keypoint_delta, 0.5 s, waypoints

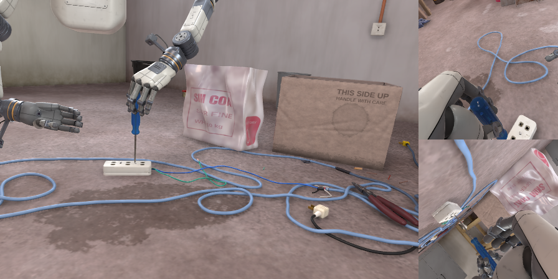R -380 207 788, 83 -3 -56, 54 28 79, 50, tips 15 14 124, 21 79 125, 4 79 125, -12 80 122, -27 82 109. L -188 141 785, -33 94 8, 42 7 90, 11, tips 17 -34 123, 21 -59 126, 4 -61 124, -13 -52 122, -28 -55 109. Camera 329, 2 26 96, 100 -7 0

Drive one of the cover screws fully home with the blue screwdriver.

R500500500501502503497499496t500500500i500500500m500500500r500500500 L485497480531499526521501562t501471487i499517493m501516492r500500500l500499500
